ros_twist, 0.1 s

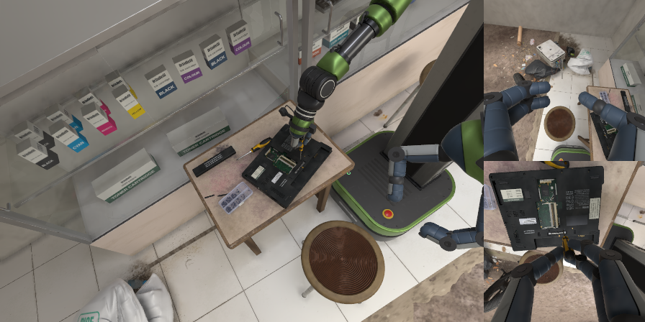R 439 -171 817, -2 -5 -100, -94 -33 4, 0, tips 0 -7 144, 12 14 146, -12 6 146. L 558 202 1234, 76 0 -64, 1 -100 1, 38, tips 0 28 129, 12 -27 130, -12 -27 130. Camera 734 207 1608, -10 -48 -87, -84 51 -18

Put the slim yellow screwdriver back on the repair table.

right_twist: {linear: {x: 0.061, y: 0.006, z: 0.022}, angular: {x: 0.00, y: 0.00, z: 0.67}}
right_gripper: {position: 0.000}
right_thumb: {thumb_x: 0.000, thumb_y: 0.000, thumb_z: 0.000}
right_index: {index_x: 0.000, index_y: 0.000, index_z: 0.000}
right_middle: {middle_x: 0.000, middle_y: 0.000, middle_z: 0.000}
left_twist: {linear: {x: 0.000, y: 0.000, z: 0.000}, angular: {x: 0.00, y: 0.00, z: 0.00}}
left_gripper: {position: 0.037}
left_thumb: {thumb_x: 0.000, thumb_y: 0.000, thumb_z: 0.000}
left_index: {index_x: 0.000, index_y: 0.000, index_z: 0.000}
left_middle: {middle_x: 0.000, middle_y: 0.000, middle_z: 0.000}
